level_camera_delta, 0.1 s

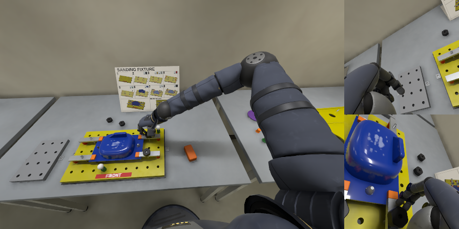R -126 518 356, 0 100 0, -93 0 36, 36, tips 15 22 124, 24 73 125, 6 72 125, -10 41 66, -21 39 60. L -529 298 110, 0 100 0, 32 0 -95, 20, tips 15 -23 124, 15 -71 125, 6 -43 74, -10 -40 66, -21 -39 60. Base. Head -14 46. Camera 601, 0 72 69, 100 0 0

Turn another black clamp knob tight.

R500500499500498501501t500499500i500500500m500501500l500500500 L499501500500500500499t500500500i500500500m500500500r500500500l500500500 B500500500 E501500
